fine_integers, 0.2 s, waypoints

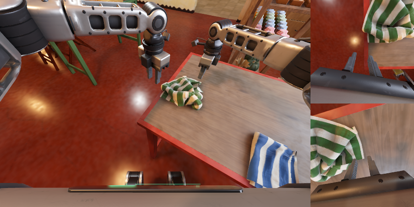R 585 -241 858, 0 0 -100, 85 -52 0, 30. L 478 7 928, 0 1 -100, -72 -70 0, 35. Base. Head 0 54. Camera 113 0 1254, 58 0 -81, 0 -100 0
58501,-24118,85790,27383,15382,38,3050,47829,688,92785,-28899,12187,78,3484,0,0,0,4,9482

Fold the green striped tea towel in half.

58408,-24209,85890,27386,15373,39,3050,46989,-1734,89610,-29789,10042,49,3484,-1,1,-3,7,9464
